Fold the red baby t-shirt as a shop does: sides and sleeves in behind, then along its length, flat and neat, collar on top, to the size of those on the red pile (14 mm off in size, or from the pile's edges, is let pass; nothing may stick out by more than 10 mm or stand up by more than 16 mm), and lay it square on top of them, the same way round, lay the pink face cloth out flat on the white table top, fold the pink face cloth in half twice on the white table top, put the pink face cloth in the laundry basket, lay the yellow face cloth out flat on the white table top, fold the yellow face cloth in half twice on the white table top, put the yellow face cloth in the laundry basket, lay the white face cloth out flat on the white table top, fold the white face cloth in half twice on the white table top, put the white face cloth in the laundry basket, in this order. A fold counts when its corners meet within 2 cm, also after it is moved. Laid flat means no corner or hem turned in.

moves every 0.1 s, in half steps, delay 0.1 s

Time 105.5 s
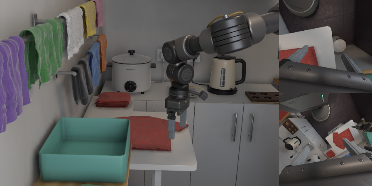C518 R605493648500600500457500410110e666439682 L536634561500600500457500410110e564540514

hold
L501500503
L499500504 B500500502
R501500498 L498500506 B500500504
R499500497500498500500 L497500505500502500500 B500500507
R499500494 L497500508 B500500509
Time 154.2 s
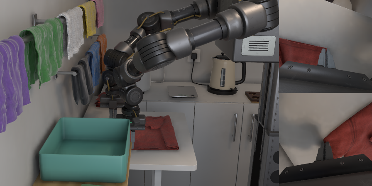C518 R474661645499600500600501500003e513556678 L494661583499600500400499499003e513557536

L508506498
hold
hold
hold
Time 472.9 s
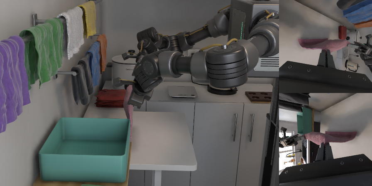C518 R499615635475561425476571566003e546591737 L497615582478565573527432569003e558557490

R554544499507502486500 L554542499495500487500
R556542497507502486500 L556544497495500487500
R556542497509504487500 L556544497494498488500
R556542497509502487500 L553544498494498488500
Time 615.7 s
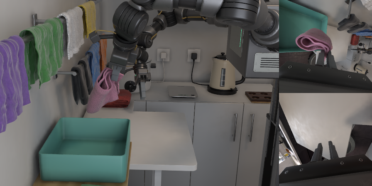C518 R508640674510582444485557581021e541550751 L481576527478585548516455588009e562517492

L475556505498500499500
L475556505
L472558505499500497500
L473558503
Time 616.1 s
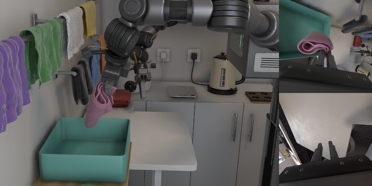C518 R508640674510582444485557581021e541550751 L476588527479585547515455588009e556522494

L475558505
L482558502499500497500
L489560502502502497500
L493562503503502495500
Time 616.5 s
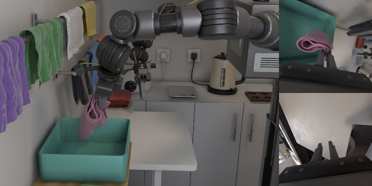C518 R508640674510582444485557581021e541550751 L472599528481586548514454588009e550528498

L494562501503502495500
L500552493502500494500
L506542480501500491500
L511534474501500491500
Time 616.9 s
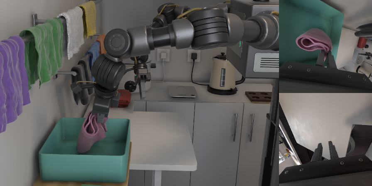C518 R508640674510582444485557581021e541550751 L471610527485585550513451586009e546534501

L512532472501500491500
L514532473501500491500
L512532472501500488500
L512534476501500488500
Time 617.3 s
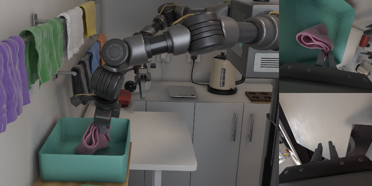C518 R508640674510582444485557581021e541550751 L474617522490585551510449586009e543538503

L509534480500500490500
L509534484500500490500
L509534484498500489500
L509534484498500489500
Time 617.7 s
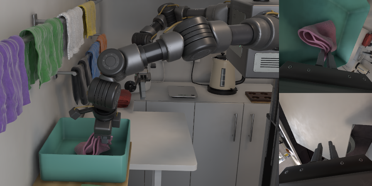C518 R508640674510582444485557581021e541550751 L475624518496586552506449586009e538542508

L507532483500498490500
L505522489
hold
hold
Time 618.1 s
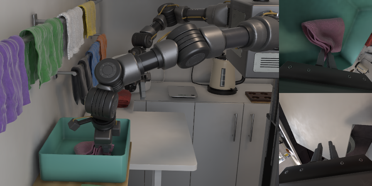C518 R508640674510582444485557581021e541550751 L477629515501586551503449586009e535548514

hold
L500498500
hold
L499502504
L500508510
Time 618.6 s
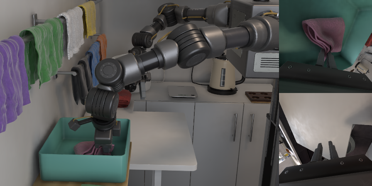C518 R508640674510582444485557581021e541550751 L477629515501586551503449586009e535548514

L501512513497500501500
L501514516
L500514514499500502500
L501514516499500502500
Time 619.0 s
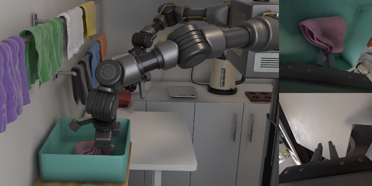C518 R508640674510582444485557581021e541550751 L477631517500586550504450586009e535548513

L500510510498500503511
L499502504
L499498497500498500531
L501496496
